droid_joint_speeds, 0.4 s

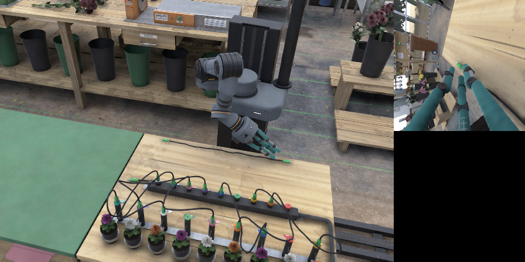R joints 62 -98 51 148 105 77 -11, 264 218 855, -12 81 -58, 90 -16 -40, 26. Torso joints 727. Base. Camera 1415 286 1861, -73 -27 -63, -36 93 2

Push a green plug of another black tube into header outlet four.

[0.05, -0.10, 0.10, -0.01, 0.04, 0.11, -0.09, 0.80, 0.000, 0.000, 0.000, 0.000]
